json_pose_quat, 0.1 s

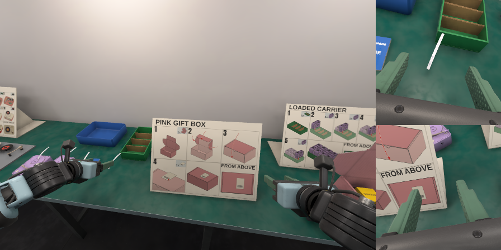R 516 -216 187, 82 9 -57, 10 -99 -1, 50. L 571 413 114, 82 0 -58, -1 -100 0, 80. Base. Camera 203 12 568, 83 11 -55, 13 -99 0
{"right": {"position": [0.516, -0.216, 0.187], "rotation": [0.027, -0.885, -0.044, -0.462], "gripper": 0.050}, "left": {"position": [0.571, 0.413, 0.114], "rotation": [0.001, 0.888, -0.003, 0.459], "gripper": 0.080}, "base": [0.000, 0.000, 0.000]}

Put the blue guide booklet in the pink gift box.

{"right": {"position": [0.517, -0.216, 0.187]}, "left": {"position": [0.586, 0.464, 0.094], "rotation": [-0.010, 0.888, 0.012, 0.459], "gripper": 0.081}}
